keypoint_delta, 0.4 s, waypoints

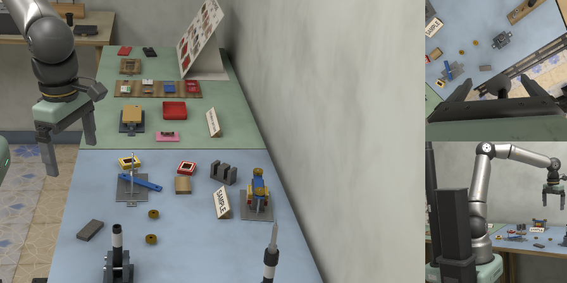R -237 494 874, 9 100 4, -39 7 -92, 110. Base. Camera 746, 3 46 89, 100 -6 0

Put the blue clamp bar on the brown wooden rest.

R500500501500500500500499500 B500594501
